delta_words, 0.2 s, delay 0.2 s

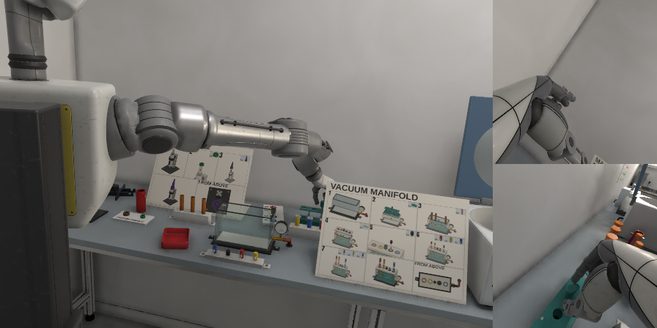R 344 514 1376, 1 94 35, 100 0 -3, 19, tips 15 26 134, 17 74 136, 7 47 81, -11 43 71. L -582 194 1277, 77 16 62, 53 38 -76, 104, tips 9 10 133, 25 -112 135, 7 -113 135, -11 -113 131. Base. Camera 1416, 2 27 96, 100 -7 0

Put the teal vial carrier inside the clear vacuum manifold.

R right 0 close 8t501506500i500493499m500500500r500500500 L tipaway 0
